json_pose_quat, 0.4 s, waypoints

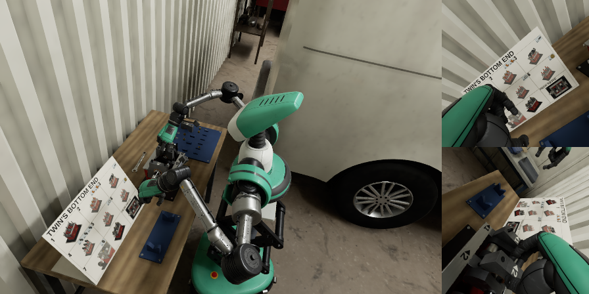R 479 -36 202, 25 0 -97, 0 100 0, 16, tips 16 32 124, 24 63 125, 6 63 125, -10 42 56, -22 42 51. L 381 340 282, 0 1 -100, -100 1 0, 22, tips 15 -21 124, 15 -73 125, 6 -43 74, -10 -40 66, -21 -39 60. Base. Camera 96 935 1112, 9 -77 -63, -96 -23 14
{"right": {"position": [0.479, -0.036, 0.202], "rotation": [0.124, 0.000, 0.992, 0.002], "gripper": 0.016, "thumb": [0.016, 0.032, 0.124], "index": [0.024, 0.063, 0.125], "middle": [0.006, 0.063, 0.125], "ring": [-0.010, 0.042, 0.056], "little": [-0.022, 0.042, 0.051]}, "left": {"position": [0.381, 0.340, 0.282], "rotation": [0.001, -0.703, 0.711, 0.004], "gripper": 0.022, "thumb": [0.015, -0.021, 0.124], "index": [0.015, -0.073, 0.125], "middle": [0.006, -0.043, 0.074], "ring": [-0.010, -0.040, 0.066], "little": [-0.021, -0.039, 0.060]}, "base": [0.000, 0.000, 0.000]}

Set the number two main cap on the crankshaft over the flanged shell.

{"right": {"position": [0.478, -0.036, 0.193], "rotation": [0.121, -0.005, 0.993, 0.000], "gripper": 0.001, "thumb": [0.018, 0.059, 0.112], "index": [0.022, 0.047, 0.120], "middle": [0.005, 0.049, 0.118], "ring": [-0.011, 0.043, 0.056]}, "left": {"position": [0.381, 0.339, 0.282], "rotation": [0.000, -0.703, 0.711, 0.004], "middle": [0.006, -0.044, 0.073]}}
